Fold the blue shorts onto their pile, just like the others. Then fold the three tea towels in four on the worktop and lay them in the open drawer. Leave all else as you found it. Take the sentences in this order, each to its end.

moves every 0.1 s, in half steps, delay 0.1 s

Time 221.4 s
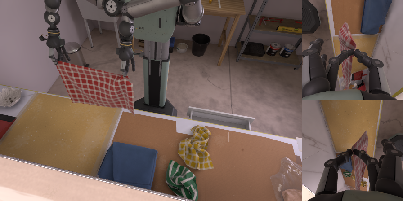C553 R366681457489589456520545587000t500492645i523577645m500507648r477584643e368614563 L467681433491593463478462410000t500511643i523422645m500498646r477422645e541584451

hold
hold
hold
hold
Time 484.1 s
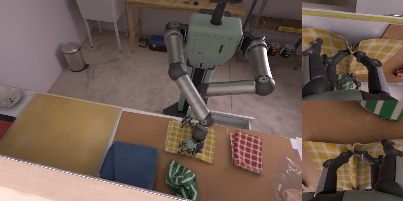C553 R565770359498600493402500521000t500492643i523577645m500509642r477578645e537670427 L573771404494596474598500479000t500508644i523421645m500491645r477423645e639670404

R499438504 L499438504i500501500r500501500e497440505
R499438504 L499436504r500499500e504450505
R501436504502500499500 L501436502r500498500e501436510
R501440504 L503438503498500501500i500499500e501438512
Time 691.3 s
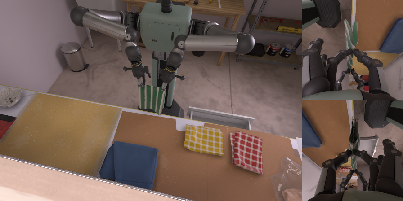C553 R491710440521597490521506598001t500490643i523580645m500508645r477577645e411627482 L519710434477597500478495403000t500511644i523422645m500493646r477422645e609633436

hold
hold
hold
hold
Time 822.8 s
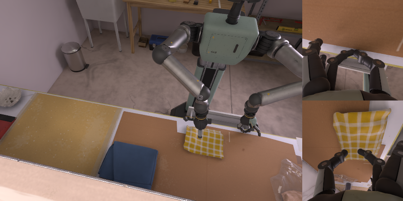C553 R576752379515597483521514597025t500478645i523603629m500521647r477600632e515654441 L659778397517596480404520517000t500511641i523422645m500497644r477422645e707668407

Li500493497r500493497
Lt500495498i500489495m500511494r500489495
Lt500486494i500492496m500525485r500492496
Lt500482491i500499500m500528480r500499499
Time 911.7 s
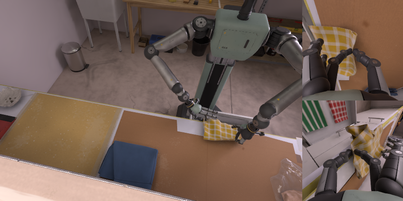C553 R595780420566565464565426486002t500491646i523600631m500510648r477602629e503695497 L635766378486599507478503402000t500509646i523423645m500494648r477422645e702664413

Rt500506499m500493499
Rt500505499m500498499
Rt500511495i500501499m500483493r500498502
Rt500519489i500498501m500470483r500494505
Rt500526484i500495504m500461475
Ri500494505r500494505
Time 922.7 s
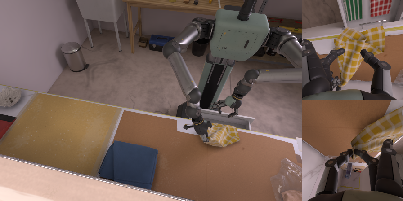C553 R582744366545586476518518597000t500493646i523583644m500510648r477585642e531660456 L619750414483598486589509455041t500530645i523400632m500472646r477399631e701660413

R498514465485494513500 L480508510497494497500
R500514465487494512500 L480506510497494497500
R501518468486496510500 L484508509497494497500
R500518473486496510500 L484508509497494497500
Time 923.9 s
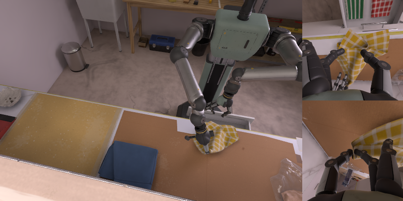C553 R581750352535586463507537593000t500493646i523583644m500510648r477585642e540663450 L611754417489598482592504462041t500530645i523400632m500472646r477399631e686657414

R501498502
R501500502 L503498503500502500500
R501502502 L507498502498506501500
R501504502 L511498501498508499500
R502506501 L513498500498510499500
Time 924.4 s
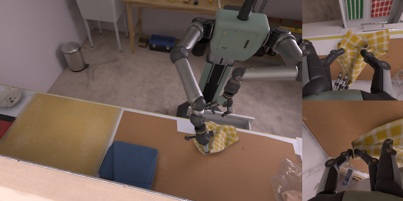C553 R581751352535586463507537593000t500493646i523583644m500510648r477585642e540663450 L612754417488598481592503460041t500530645i523400632m500472646r477399631e686657414

R502508499499500502500 L513498500498514501500
R499510498 L515496502496516501500
R500510500 L517496501496516499500
R500512500501502502500 L517498501498516499500
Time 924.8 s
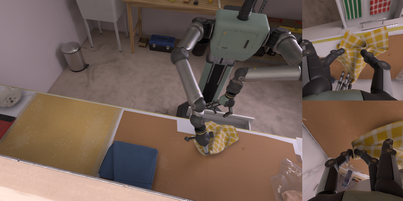C553 R581753351534586463506537593000t500493646i523583644m500510648r477585642e541665450 L614754417487597481587502451041t500530645i523400632m500472646r477399631e690657414

R502512499 L517498501498518501500
R502510499501500502500 L517496501496518501500
R499508498 L517496501496516499500
R500510500 L517498501496516499500
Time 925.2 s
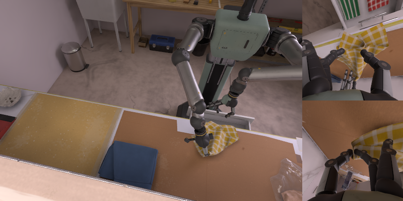C553 R581756350533587463507537593000t500493646i523583644m500510648r477585642e543666449 L618753417484597480580501440041t500530645i523400632m500472646r477399631e695656414

R500510500499502502500 L515498502498516499500
R499510498 L517498501498516499500
R501510498 L517498501496518501500
R502510499501500502500 L515498502496518501500
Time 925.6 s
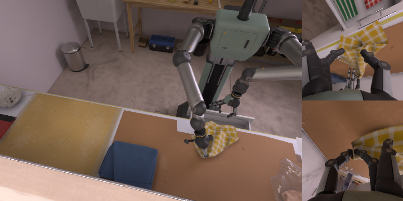C553 R581759349531587463507537593000t500493646i523583644m500510648r477585642e544669448 L622753416482596480571498429041t500530645i523400632m500472646r477399631e701656414

R502510499 L515496502498516499500
R500510500 L517496501498516499500e520496503
R498510501 L515498502498514501500e524494503
R500506500 L511498501498512501500
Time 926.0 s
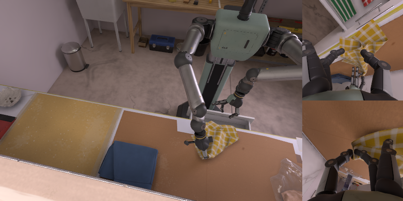C553 R581761349531588463507537593000t500493646i523583644m500510648r477585642e546670447 L625753416480596480562497422041t500530645i523400632m500472646r477399631e705655414

R501504502499500502500 L509498502498510501500
R501502502 L505498503498506501500
L502498501
hold
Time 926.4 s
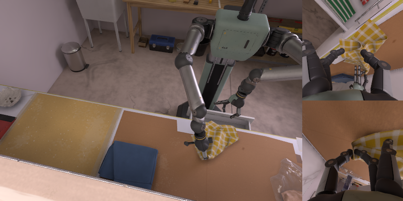C553 R581763348530588463506537593000t500493646i523583644m500510648r477585642e547671447 L626753416478596480556496417041t500530645i523400632m500472646r477399631e708655415

hold
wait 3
R499498504
hold
hold
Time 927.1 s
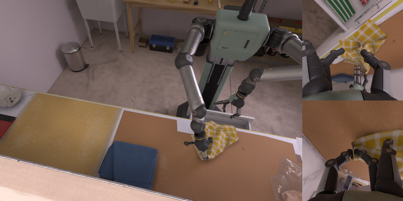C553 R580763348530588463506537593000t500493646i523583644m500510648r477585642e547671447 L626753416478596480556496417041t500530645i523400632m500472646r477399631e708655415

R501496504
hold
Ri500505497m500463476r500501499
Rt500514491i500511493m500474485r500505497
Rt500493498i500516489m500499496r500509494
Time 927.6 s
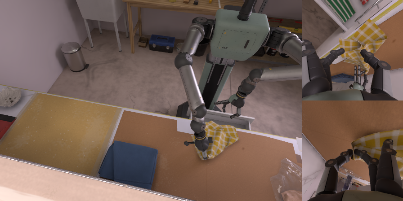C553 R581763348530588463506537593000t500493646i523585643m500510648r477585642e546671447 L626753416478596480556496417041t500530645i523400632m500472646r477399631e708655415

Rt500480499i500511492m500518499r500510493
Rt500476500m500522500r500513489
Rt500479500i500504497m500520501
Rt500489500i500504497m500509500r500507494
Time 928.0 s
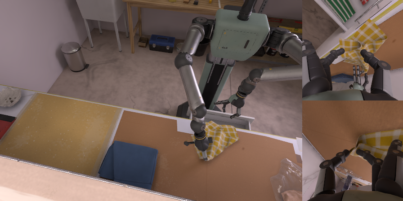C553 R580763348530588462506537593032t500475645i523595635m500525646r477598633e546671447 L626753416478596480556496417041t500530645i523400632m500472646r477399631e708655415

Rt500496500i500504497
Ri500504496
Ri500504496
hold
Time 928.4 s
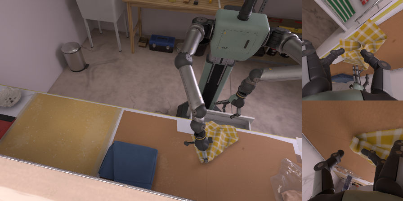C553 R581763348530588462506537593044t500468645i523599632m500530646r477603629e546671447 L626753416478596480556496417041t500530645i523400632m500472646r477399631e708655415

hold
R501496502
hold
hold
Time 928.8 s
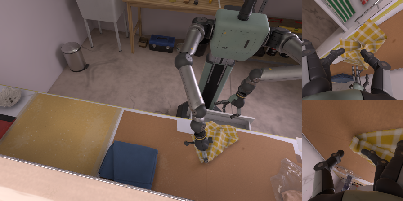C553 R581763348530588463506537593044t500468645i523602629m500530646r477603629e547671447 L626753416478596480556496417041t500530645i523400632m500472646r477399631e708655415

hold
R499496504502502499500 L503498503498502499500
R499494504 L505500503498506499500
R499490504 L507500502498508499500
R497490505499500498500 L509500502495508497500
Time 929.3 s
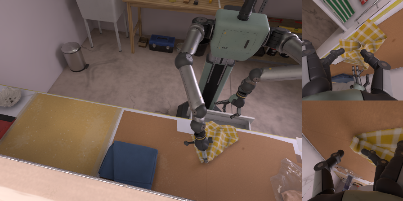C553 R580762348530588463507537593044t500468645i523602629m500530646r477603629e547671447 L627753416478596480554495416041t500530645i523400632m500472646r477399631e708654415

R497490505499502498500 L509498504495508497500
R497488505 L509498504494510495500
R495486506501502498500 L511500503493512496500
R495486506501504498500 L511502503493514496500
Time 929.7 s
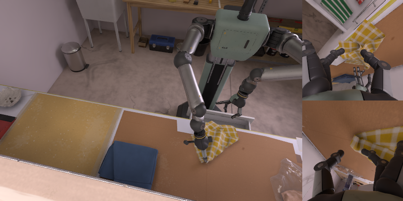C553 R580760349530588463508537593044t500468645i523602629m500530646r477603629e545669448 L629753416479595478548490413041t500530645i523400632m500472646r477399631e709654415

R496484507501504498500 L513500502493514496500
R496482507501502498500 L516500504490516495500
R495480510501504498500 L516502504490518495500
R495482512501504496500 L516502504490520495500
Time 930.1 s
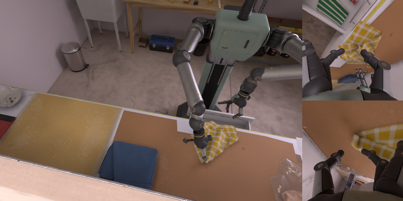C553 R579757350531588463511535593044t500468645i523602629m500530646r477603629e543668448 L632753416480594474538483409041t500530645i523400632m500472646r477399631e710653415

R493482512501504496500 L518502503488520493500
R495480512501504496500 L520502503488522493500
R494480514501504498500 L520502503488522493500
R494480516501504498500 L520502503486524494500
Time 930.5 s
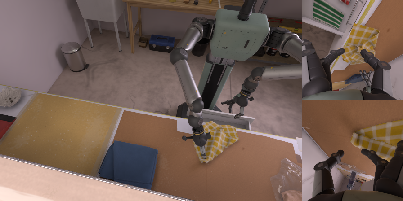C553 R577753352533587463515534593044t500468645i523602629m500530646r477603629e539666451 L635754416480593469522474406041t500530645i523400632m500472646r477399631e712653416

R494482516501504496500 L518502503485524492500e504496501
R494484516501504496500 L518504503487524491500e502498501
R495486518501504496500 L514504504488522493500e509502502
R495488518501506496500 L516506504488522493500
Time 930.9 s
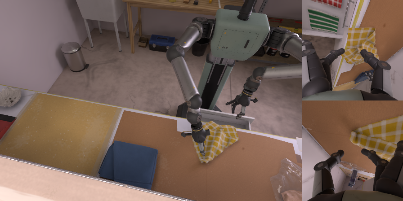C553 R576750355534586462519533592044t500468645i523602629m500530646r477603629e535663453 L639755416479591464503463407041t500530645i523400632m500472646r477399631e713653416

R497490518501504498500 L515504502488524493500
R497492518503504497500 L516504504488524493500
R495494518507510494500e492494507 L516504504488520495500
R495496520510514493500 L513504502489514497500
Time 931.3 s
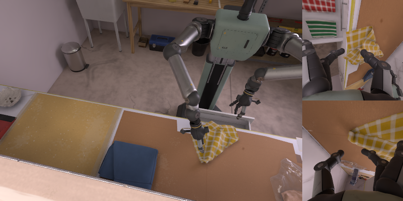C553 R575748358534586462523531592044t500468645i523602629m500530646r477603629e530662456 L643756416477588459485455412041t500530645i523400632m500472646r477399631e716654417

R497496526514518492500 L511506503489512499500
R496494528516520491500 L511506503492512500500
R495496533516520491500 L514506504492512502500
R498496536516520491500 L514508504492512502500
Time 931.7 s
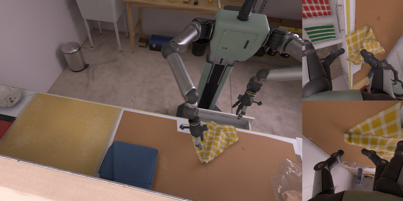C553 R574747363535587466537520591044t500468645i523602629m500530646r477603629e528661458 L645758416473585455475449418041t500530645i523400632m500472646r477399631e722657418

R497496538516522491500 L514508504492512500500
R497496540516522489500 L511508503490512501500e551532518
R498498542516520489500 L509508504490512501500e560544526
R499498540514518492500 L511508503492510500500e558542529
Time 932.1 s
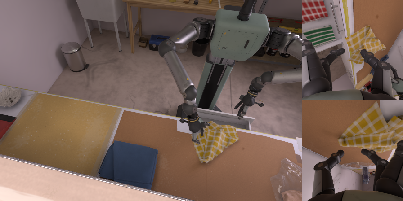C553 R573747372537588471554504584044t500468645i523602629m500530646r477603629e522662463 L648760416468581452467443425041t500530645i523400632m500472646r477399631e735666422

R500498527509512495500 L509504502e537526518
L502498501498502501500e512508507
Le504504501
hold
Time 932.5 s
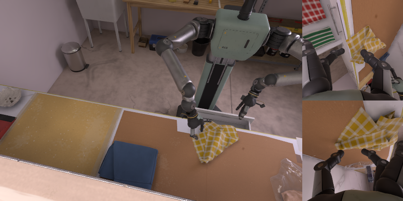C553 R573747376538589473560498580044t500468645i523602629m500530646r477603629e520662465 L650761417466580451465441428041t500530645i523400632m500472646r477399631e740669425

L501500502
hold
hold
R500498521507508496500 L501502504496506501500
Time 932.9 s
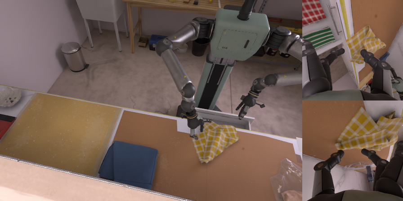C553 R573747376538589474560498580044t500468645i523602629m500530646r477603629e520662465 L649761416466580451465441428041t500530645i523400632m500472646r477399631e740669425

R499498540514518492500 L506508505492510502500
R501496548516520491500 L509510504492512500500e556540540
R503496547516520491500 L511508503492512500500e555542546
R503498545516520491500 L509508502490512503500e548530544
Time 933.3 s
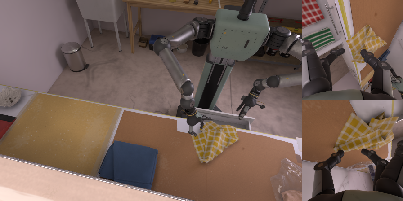C553 R573747383539589477568489573044t500468645i523602629m500530646r477603629e517663468 L650763417463578450460438433041t500530645i523400632m500472646r477399631e748674431

R502498541516520491500 L507508502490512501500e537520533
R503498539516520491500 L505508503490512501500e532520530
R505498538516522489500 L504508501492512500500e528524531
R506500540513522488500 L504506501492510502500
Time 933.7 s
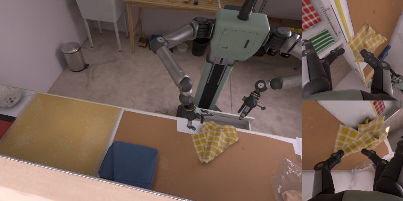C553 R573746392542589482577476559044t500468645i523602629m500530646r477603629e513664472 L652765417458574448455433441041t500530645i523400632m500472646r477399631e756680439

R507502538511520486500 L502506501494510502500
R508502535508522485500 L501506502494508502500
R510508535508522485500 L501508502497506503500
R512512534506522484500 L502508501497506503500
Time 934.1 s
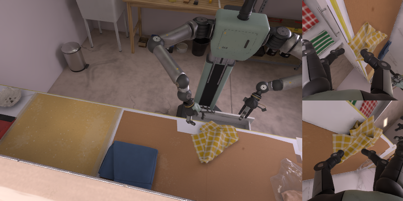C553 R575747400548586481583463543044t500468645i523602629m500530646r477603629e508668479 L652766416453571448452430447041t500530645i523400632m500472646r477399631e760683443

R514514533506522484500 L502506501497506503500
R516516533506522486500 L502506501499506502500
R518518532506522486500 L501508502499506502500
R517522530506522484500 L501508502497508503500
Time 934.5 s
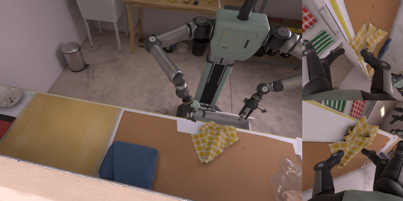C553 R578750406554581477584452526044t500468645i523602629m500530646r477603629e503673487 L653768416450570449451428450041t500530645i523400632m500472646r477399631e762684446

R517524530506522484500 L502506501497506503500
R520526532506522484500 L502506501499506502500e505506509
R521528529506522486500 L501506502499506502500e505510511
R521528527506520486500 L501506502499506502500e503510510
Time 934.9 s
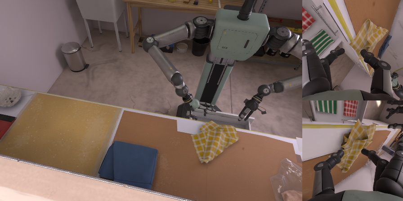C553 R582756413559576471580441510044t500468645i523602629m500530646r477603629e500679495 L653770416446568450450426454041t500530645i523400632m500472646r477399631e763685447

R520528525504518486500 L500506500498506501500e504506507
R519526523505518488500 L500506500498506501500
R519524522505516490500 L501504502497504503500
R516522518504514491500 L502504501499504502500
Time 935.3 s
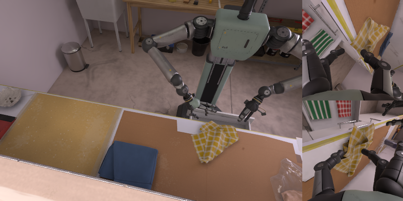C553 R586762418561571466574433495044t500468645i523602629m500530646r477603629e499684500 L653771416443567452449425457041t500530645i523400632m500472646r477399631e764687449

R516520518502514491500 L502504501498504501500
R515518516502512491500 L500502500
R515516514504510491500 L501502502499502502500
R512512511502508493500 L500502500
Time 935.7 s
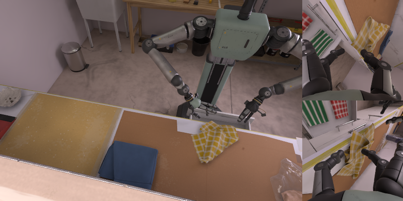C553 R590767421563567461568428485044t500468645i523602629m500530646r477603629e499689503 L653772416441565453449424460041t500530645i523400632m500472646r477399631e764687450

R509512510501508496500 L501502502500502500500
R509510508501506496500 L501500502500502500500
R507506508501506498500 L500500500498502501500
R504502505
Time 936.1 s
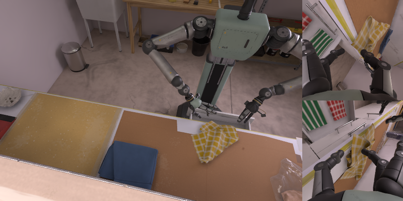C553 R592770423563565458564426481044t500468645i523602629m500530646r477603629e500691504 L653773416439565453449424461041t500530645i523400632m500472646r477399631e764688450

hold
hold
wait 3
R500500500
hold
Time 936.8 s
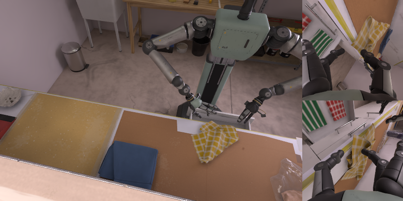C553 R593770423562566458564426480044t500468645i523602629m500530646r477603629e500691504 L653773416439564453449423461041t500530645i523400632m500472646r477399631e764688450

hold
hold
R504502501 L499502502t500497500i500497497m500502500r500498498
R508504500 L498506501t500495500m500504500
R512508497 L495512497
